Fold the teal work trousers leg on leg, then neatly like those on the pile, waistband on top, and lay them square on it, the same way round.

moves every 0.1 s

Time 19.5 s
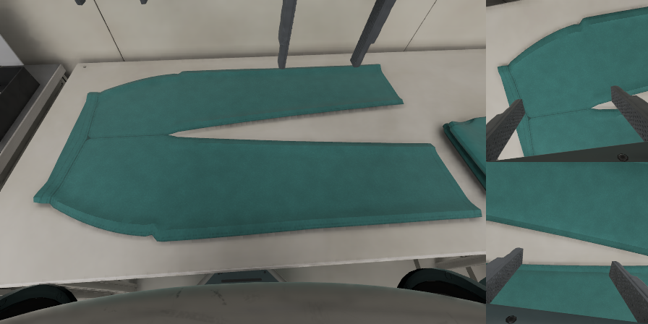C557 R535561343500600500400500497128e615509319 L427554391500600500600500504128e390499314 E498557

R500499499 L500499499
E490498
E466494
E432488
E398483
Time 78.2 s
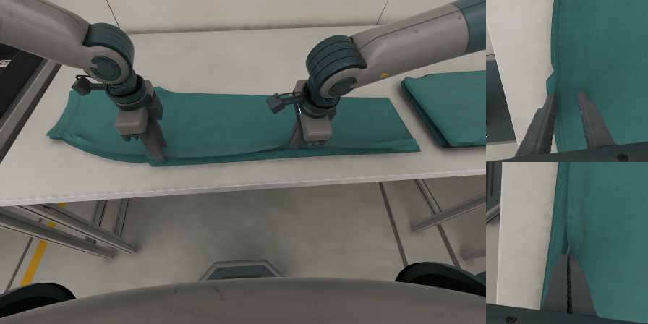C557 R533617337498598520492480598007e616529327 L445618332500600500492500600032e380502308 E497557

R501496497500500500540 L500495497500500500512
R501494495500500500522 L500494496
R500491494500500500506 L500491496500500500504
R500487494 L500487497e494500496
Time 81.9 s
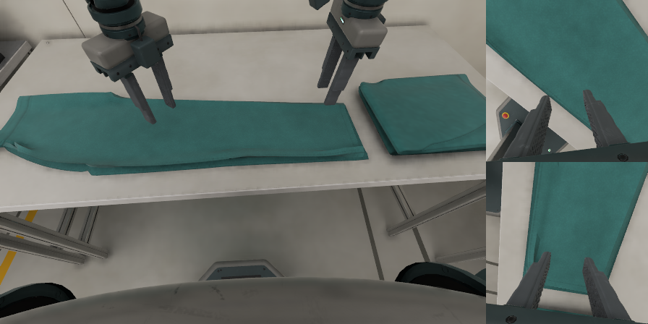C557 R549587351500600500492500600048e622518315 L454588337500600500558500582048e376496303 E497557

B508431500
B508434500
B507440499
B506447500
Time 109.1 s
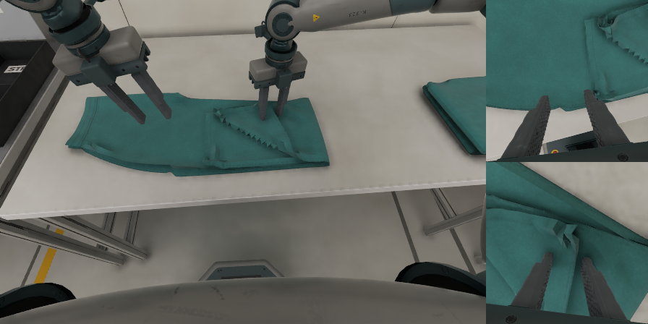C557 R520619365500600500594500533042e596525336 L451588334520598509598480506051e360514296 E497557

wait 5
R500499499
hold
hold
hold
R500500499
R500501499
R500502499
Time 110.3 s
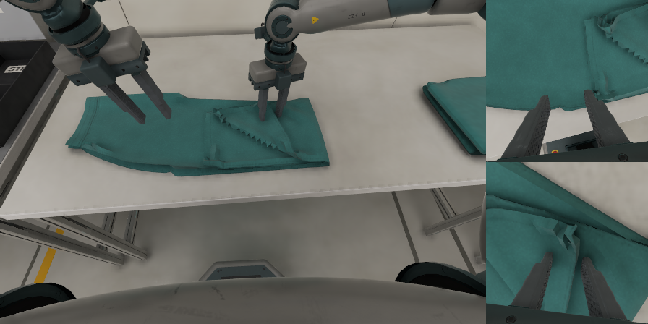C557 R520619365500600500594500533042e596525336 L451588334520598509598480506051e360514296 E497557

R501502499
R501502499
R501502499
R500502499
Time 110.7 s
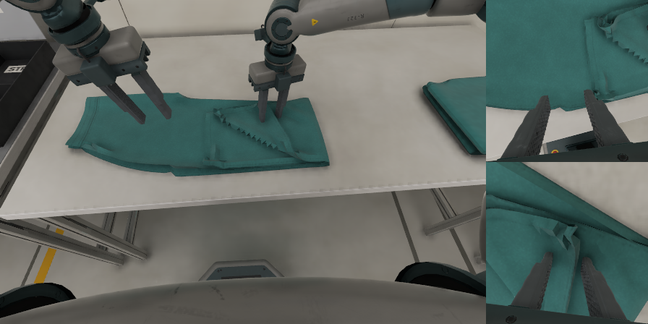C557 R520620365500600500594500533042e596526336 L451588334520598509598480506051e360514296 E497557

hold
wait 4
R501501499
hold
hold
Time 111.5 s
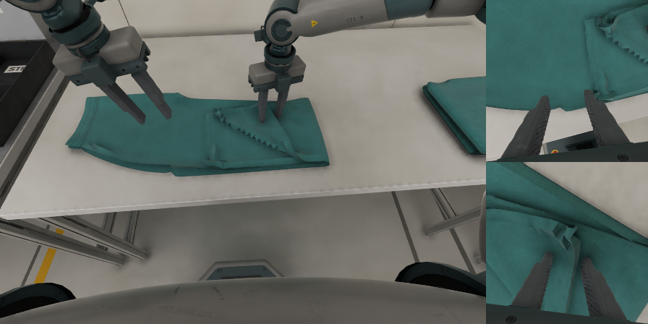C557 R520621365500600500594500533042e596526336 L451588334520598509598480506051e360514296 E497557

hold
hold
R500501499500500499496
R499501499
R498501498500500500496
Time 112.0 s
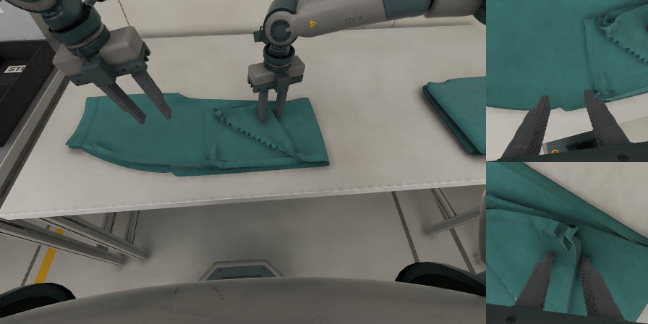C557 R519621365500600500594500533034e595526337 L451588334520598509598480506051e360514296 E497557

R497501498500500500500
R497501498500500500496
R497501498
R497501498500500500496
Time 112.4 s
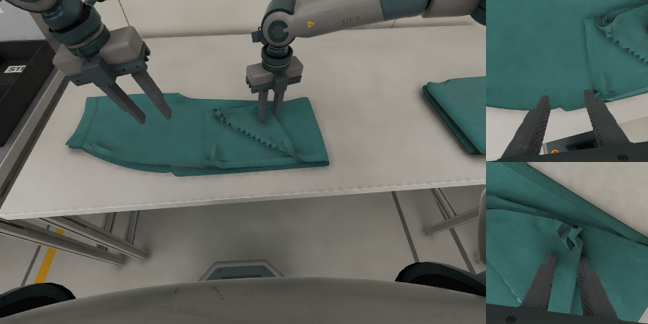C557 R518621364500600500594500533027e594526337 L451588334520598509598480506051e360514296 E497557

R497501498
R497501498500500500496
R497501498
R497501498500500500496
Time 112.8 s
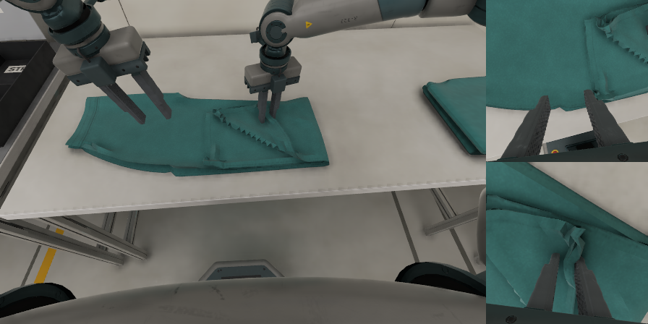C557 R517621364500600500594500533019e593526337 L451588334520598509598480506051e360514296 E497557

R497501498
R497501498500500500496
R496501498
R497501498500500500496
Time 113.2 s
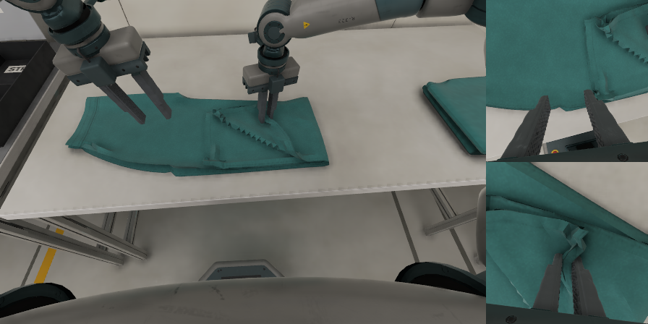C557 R516621364500600500594500533011e593526338 L451588334520598509598480506051e360514296 E497557

hold
R500501499500500500497
R500501499
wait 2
R500501499500500500497
R500501499500500500506
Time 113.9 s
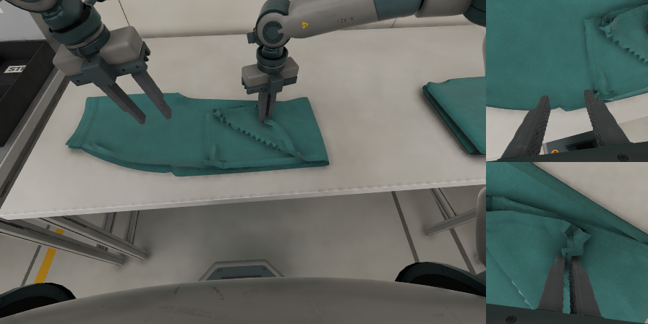C557 R516621364500600500594500533008e592526338 L451588334520598509598480506051e360514296 E497557

R500501499500500500506
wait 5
R500498499500499501500 L498499500
R500495498 L496499500
R499490497500497501500 L491499501501500501500
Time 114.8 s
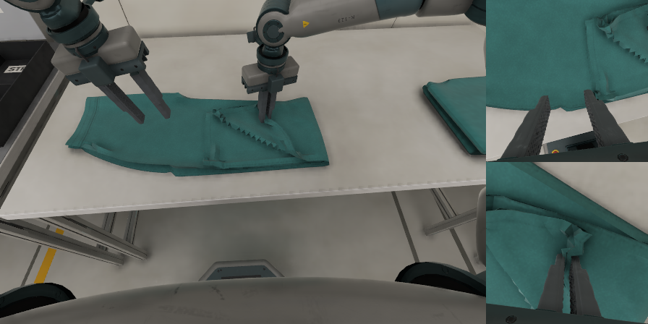C557 R516620363500600500594500534008e592526338 L451588334520598509598480506051e360514295 E497557

R498486496500496500500 L488499501
R496481495501495500500 L484499502
R495478493501493500500 L481499502500500501500
R493476489500488501500 L477499503500500502500
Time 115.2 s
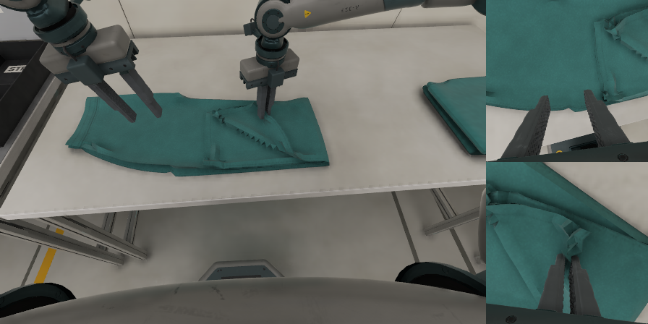C557 R514614362500600501592500540008e592523337 L445588335519598509598481505051e357516292 E497557

R492475486500483500500 L475499503
R489476483499479500500 L474499503500500502500
R487478480500477500500 L473499503500500502500e489505486
R486483478499477500500 L473500503
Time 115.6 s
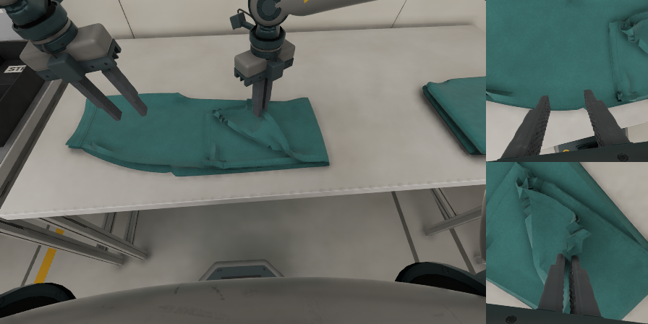C557 R511607356500600500580500560008e591520336 L436588337517598509598483505051e353519288 E497557

R485486477500478500500 L473499504500500502500
R485489476500479500500 L474499503500500502500
R483490475500480500506 L473499504
R483493474499480500500e486494502 L473499503500500502500
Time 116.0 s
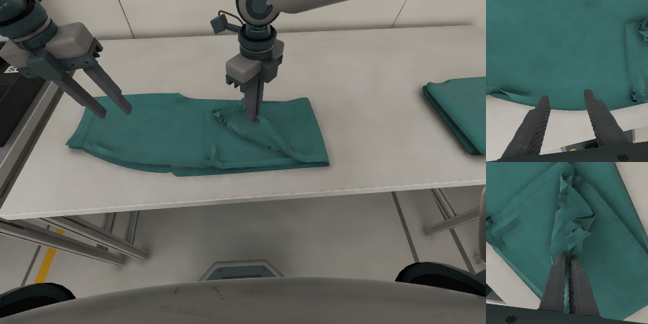C557 R505604349500600500563500578006e588518337 L427589338515598509599484505051e349521282 E497557

R483496474499480500506e485497503 L473499504500500502500
R483500473499480501500 L474499503
R483503473500480501506 L474499504500499502500
R484507474500480501500 L474499504500499502500
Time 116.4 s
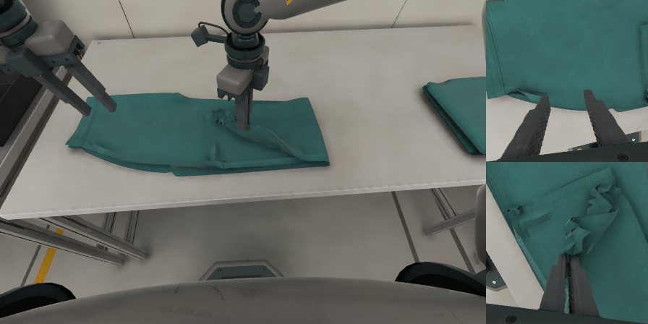C557 R499603340499600500544500590006e583516338 L418588340514599509599486506051e346523278 E497557

R484510475500480500500 L474499503500500503500e494503490
R485512477500481500500 L473499503e495503490
R485514478500481500500 L474499503500500502500
R487516480500482501500 L475500503500500502500
